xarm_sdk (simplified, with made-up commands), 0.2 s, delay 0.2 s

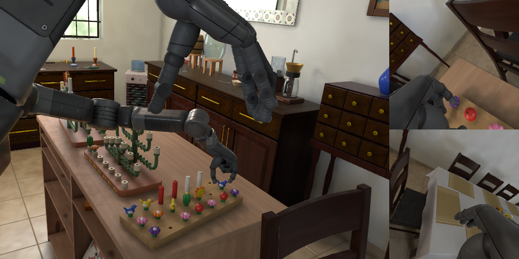R 441 -321 533, 0 0 -100, 100 0 0, 96, tips 15 -12 123, 21 106 124, 4 106 125, -13 107 122, -28 104 102. L 662 281 109, -1 0 -100, -100 -8 1, 23, tips 15 -20 124, 15 -74 125, 6 -44 74, -10 -41 66, -21 -40 60. Base. Camera 352 -688 637, 19 92 -34, 98 -17 8
right.set_servo_cartesian([440.6, -320.9, 533.4, -179.7, 0.1, 90.0])
right.set_gripper_position(850)
right.move_thumb(15.0, -12.0, 123.1)
right.move_index(21.1, 105.6, 124.2)
right.move_middle(4.0, 106.3, 125.3)
right.move_ring(-12.5, 106.7, 121.6)
right.move_little(-28.1, 104.3, 102.2)
left.set_servo_cartesian([662.4, 280.9, 108.5, 179.5, 0.1, -85.6])
left.set_gripper_position(207)
left.move_thumb(14.9, -20.3, 124.4)
left.move_index(15.3, -73.6, 125.5)
left.move_middle(6.1, -43.7, 73.8)
left.move_ring(-9.6, -40.6, 65.6)
left.move_little(-21.0, -39.5, 59.7)
base.move(0.0, 0.0, 0.0)

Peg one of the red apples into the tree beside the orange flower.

right.set_servo_cartesian([439.9, -320.8, 533.8, -179.8, 0.1, 90.1])
left.set_servo_cartesian([674.1, 276.2, 100.1, 180.0, 0.0, -85.4])
left.set_gripper_position(206)
left.move_thumb(14.8, -20.4, 124.4)
left.move_index(15.2, -73.7, 125.5)
left.move_middle(5.8, -44.0, 73.2)
left.move_ring(-9.7, -40.6, 65.1)
left.move_little(-20.8, -39.5, 59.8)
base.move(-0.1, 0.1, 0.0)
